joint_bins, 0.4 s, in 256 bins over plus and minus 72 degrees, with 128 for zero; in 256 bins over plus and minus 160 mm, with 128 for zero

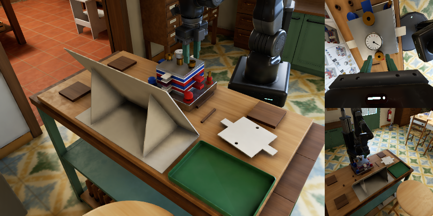R joints 24 17 88 0 75 92, 409 -229 189, -1 0 -100, -90 44 1, 39. Torso joints 328. Base. Camera 1228 34 645, -71 -34 -62, -39 92 -6

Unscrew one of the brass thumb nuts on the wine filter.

128 130 131 128 124 183 0 128 128 128 128
